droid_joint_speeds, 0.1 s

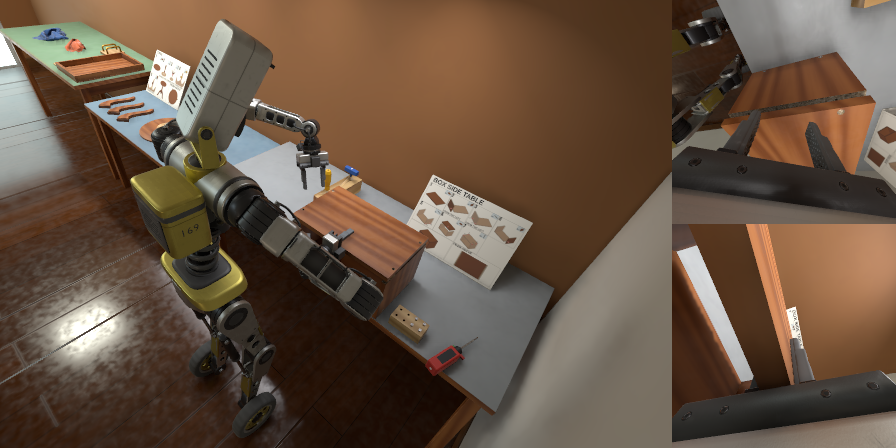R joints 37 60 -99 123 -63 -77 -154, 414 -208 955, 100 7 0, 0 0 100, 18. L joints 94 25 -100 85 -68 71 120, 463 31 1011, -14 -32 -94, 91 -42 0, 60. Torso joints 477. Base. Camera -301 -732 1780, 58 48 -66, 70 -71 9

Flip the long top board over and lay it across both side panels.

[-0.04, -0.05, -0.01, -0.09, -0.05, -0.02, 0.05, 1.00, 0.00, 0.01, 0.00, 0.01, 0.00, 0.00, 0.00, 0.45, 0.000, 0.000, 0.000, 0.00]
